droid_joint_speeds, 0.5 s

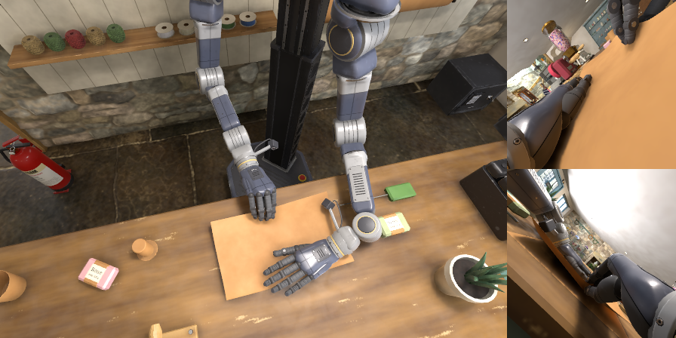R joints -13 13 -39 82 17 -10 -18, 440 218 928, 50 52 -69, 31 64 70, 0, tips 14 39 125, 21 50 126, 4 48 126, -12 47 122, -27 49 110. L joints 71 19 -42 72 77 -64 -82, 516 335 844, 41 -24 -88, -75 46 -47, 30, tips 56 -104 74, 27 -143 97, 4 -153 102, -18 -145 98, -39 -119 90. Torso joints 642. Camera 660 306 1608, -41 -26 -87, -53 85 0

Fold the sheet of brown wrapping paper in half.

[0.00, 0.00, 0.00, 0.00, 0.00, 0.00, 0.00, 0.56, -0.002, -0.067, 0.008, 0.001, 0.064, 0.004, 0.000, 0.060, 0.002, 0.000, 0.055, -0.001, 0.002, 0.051, 0.000, 0.00, 0.00, 0.00, 0.00, 0.00, 0.00, 0.00, 0.69, 0.000, 0.000, 0.000, 0.000, 0.000, 0.000, 0.000, 0.000, 0.000, 0.000, 0.000, 0.000, 0.000, -0.001, -0.001, 0.000]
